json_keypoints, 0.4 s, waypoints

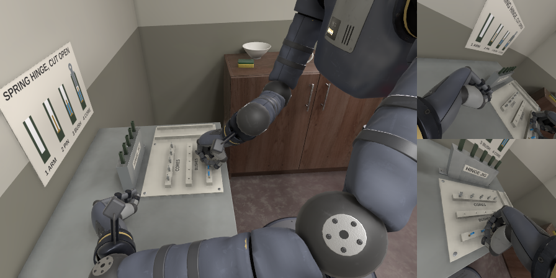R 410 0 18, 6 -4 -100, 72 -69 7, 0, tips 18 41 104, 19 52 108, 7 43 68, -10 41 60, -21 40 54. L 592 139 68, -37 -86 -34, -92 40 0, 0, tips 14 -39 123, 22 -48 125, 4 -49 125, -12 -51 122, -28 -53 110. Base. Camera 436 547 499, -4 -81 -58, -100 7 -3
{"right": {"points": [403.6, 5.1, 137.4, 403.2, 6.8, 17.0, 417.6, -7.1, 18.4], "thumb": [17.6, 40.7, 104.4], "index": [19.0, 52.2, 108.2], "middle": [6.6, 43.4, 68.2], "ring": [-9.8, 41.2, 60.0], "little": [-21.2, 40.3, 54.3]}, "left": {"points": [636.8, 242.8, 109.6, 582.9, 143.3, 68.4, 601.3, 135.4, 68.4], "thumb": [13.6, -39.4, 122.9], "index": [21.5, -48.3, 124.9], "middle": [3.8, -49.0, 124.5], "ring": [-12.3, -50.9, 121.8], "little": [-27.6, -53.1, 109.6]}, "base": [0.0, 0.0, 0.000]}

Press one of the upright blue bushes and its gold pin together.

{"right": {"points": [403.3, 6.2, 129.7, 402.0, 7.0, 9.3, 416.4, -6.8, 10.7], "thumb": [17.7, 41.3, 104.9], "index": [19.2, 49.9, 106.1], "middle": [6.6, 43.4, 68.3], "ring": [-9.9, 41.9, 59.4], "little": [-20.7, 40.3, 54.4]}, "left": {"points": [637.0, 242.9, 109.3, 583.1, 143.4, 68.1, 601.5, 135.4, 68.1], "thumb": [14.3, -42.2, 122.8], "index": [21.8, -50.3, 124.9], "middle": [3.9, -49.3, 123.9], "ring": [-12.3, -51.2, 121.7], "little": [-27.5, -53.5, 109.6]}, "base": [0.1, 0.0, 0.000]}
